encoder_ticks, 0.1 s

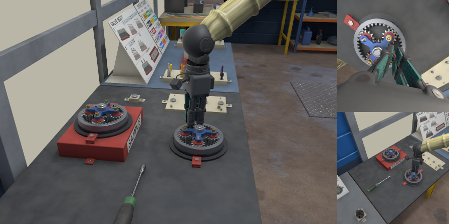R joints 142 41 27 115 -61 -56 6, 665 -282 71, 1 1 -100, 61 -79 0, 9. Torso joints 561. Base. Camera 456 475 509, 32 -82 -47, -93 -36 0
3664,2509,2350,3357,1355,1405,2117,9,561,0,0,2048

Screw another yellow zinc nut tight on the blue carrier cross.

3689,2475,2299,3350,1397,1442,2379,0,561,0,0,2048
